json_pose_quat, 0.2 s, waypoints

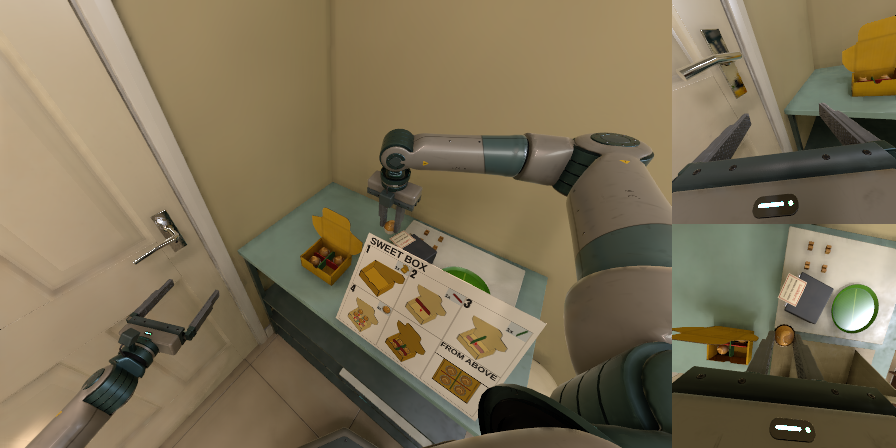R 585 -348 246, 9 -15 -98, -83 -56 0, 34. L 625 239 131, 87 -46 -18, -48 -87 -11, 128. Base. Camera 133 -27 755, 69 -23 -69, -32 -95 0
{"right": {"position": [0.585, -0.348, 0.246], "rotation": [0.042, 0.879, -0.469, 0.076], "gripper": 0.034}, "left": {"position": [0.625, 0.239, 0.131], "rotation": [0.118, 0.734, -0.227, 0.629], "gripper": 0.128}, "base": [0.000, 0.000, 0.000]}

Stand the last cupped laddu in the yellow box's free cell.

{"right": {"position": [0.610, -0.277, 0.228], "rotation": [0.039, 0.878, -0.470, 0.077], "gripper": 0.033}, "left": {"position": [0.625, 0.240, 0.130]}, "base": [0.000, -0.001, 0.000]}
